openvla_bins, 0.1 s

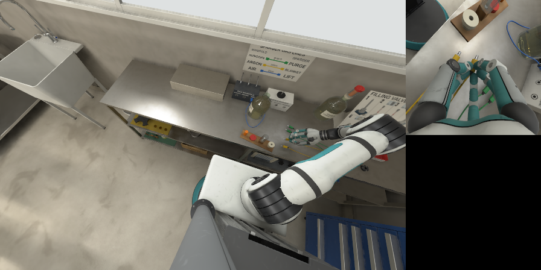R 598 27 908, -65 16 74, 44 -72 54, 13, tips 0 -14 147, 14 -5 146, 8 12 146, -8 13 147, -14 -5 147. Base. Camera 909, 0 -40 -92

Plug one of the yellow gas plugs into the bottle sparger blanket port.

128 128 128 128 128 128 20 128 128 128 128 128 128 128 128 128 128 128 128 128 128 128 128 128 128
